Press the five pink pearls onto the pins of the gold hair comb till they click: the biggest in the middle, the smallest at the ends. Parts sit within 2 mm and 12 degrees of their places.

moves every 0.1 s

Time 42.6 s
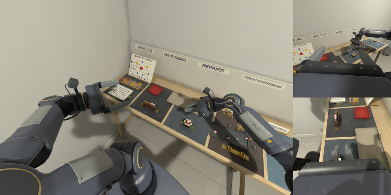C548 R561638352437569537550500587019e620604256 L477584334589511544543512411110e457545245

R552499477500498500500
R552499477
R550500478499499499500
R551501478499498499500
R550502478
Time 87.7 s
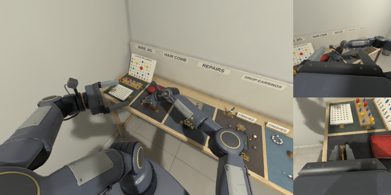C548 R497650382438567540554500584023e573610291 L477584334589510544543512411110e458546244

hold
hold
hold
hold
hold
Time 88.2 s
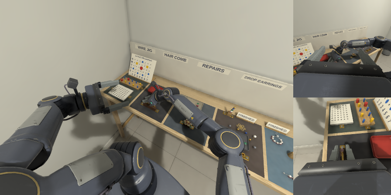C548 R497650382438567540554500584023e573610291 L477584334589510544543512411110e458546244

hold
hold
R502491498
R505484496
R515480490500502501500
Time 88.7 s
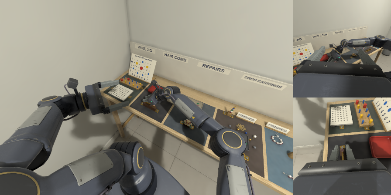C548 R498647381438567540554500584023e574608290 L477584334589510544543512411110e458546244

R526483484501504501500
R539486478501505501500
R546489473501506501500
R550492471501507501500e550481467
R549494471501507501500
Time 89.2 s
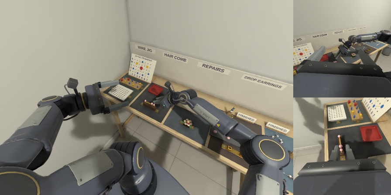C548 R517640370441565548562499578023e597600279 L477584334589510544543512410110e457546244

R550495470501507501500
R548496471501507501500
R549497471501507501500
R549498471501507501500
R549498472501507501500
